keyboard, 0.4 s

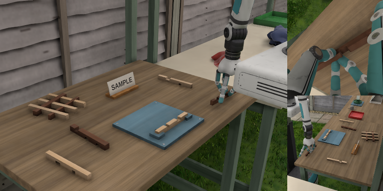R 358 589 1303, 0 100 0, -71 0 71, 9, tips 0 -11 146, 99 -32 141, 6 11 146, -7 11 146, -103 -34 137. Base. Camera 1489, 1 42 91, 100 -2 0

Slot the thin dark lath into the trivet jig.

> a47 r35 s39 e14 x9 index -1 0 1 middle 1 0 0 ring -1 0 0 little 6 2 4
